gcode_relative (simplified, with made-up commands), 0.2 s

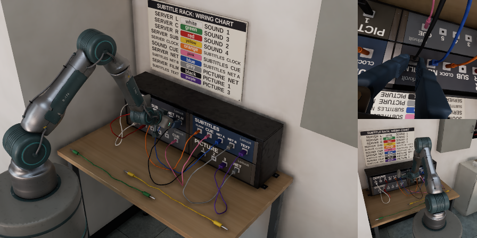R 673 -216 181, 83 -13 -54, 23 97 11, 20. Base. Camera -738 -980 1170, 76 40 -52, 46 -89 -1

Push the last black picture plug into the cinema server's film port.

G91 G1 X2.4 Y-1.1 Z0.1 A0.0 B0.0 C0.0 S11.9
